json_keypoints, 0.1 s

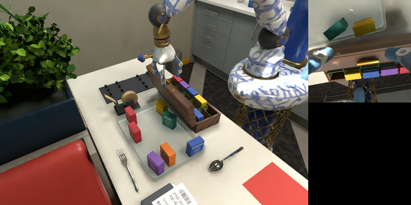R 509 -137 227, -10 2 -100, -69 -72 5, 83, tips 0 -50 146, 42 25 147, -43 24 147. Base. Camera 884 427 674, -36 -66 -66, -86 51 -4
{"arm": {"points": [520.8, -139.2, 346.3, 544.9, -99.7, 224.2, 473.9, -173.8, 229.5], "thumb": [0.0, -49.5, 146.5], "index": [42.3, 25.0, 146.9], "middle": [-43.0, 24.2, 146.9]}, "base": [0.0, 0.0, 0.000]}

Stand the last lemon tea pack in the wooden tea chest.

{"arm": {"points": [562.0, -153.8, 343.7, 592.7, -126.2, 219.9, 503.2, -175.7, 229.2], "thumb": [0.0, -50.1, 146.0], "index": [42.6, 25.2, 146.9], "middle": [-42.8, 24.8, 146.6]}, "base": [0.0, 0.1, 0.000]}
